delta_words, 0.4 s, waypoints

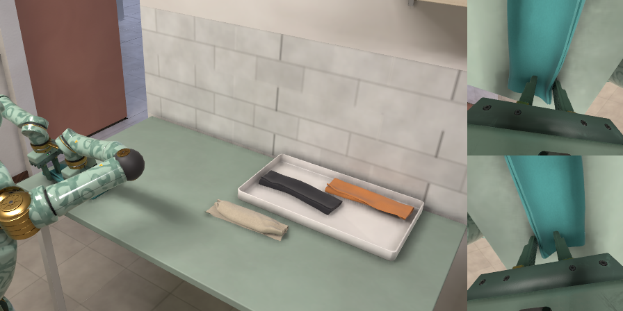R -487 952 1379, 9 99 14, 58 -17 80, 33. L -638 952 1482, 9 98 15, -54 17 -82, 32. Base. Camera 972, 1 50 87, 100 -2 0

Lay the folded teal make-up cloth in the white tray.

R right 3 down 2 away 5 tipaway 0 close 11 L right 3 down 1 away 4 tipaway 0 close 7 B500500500
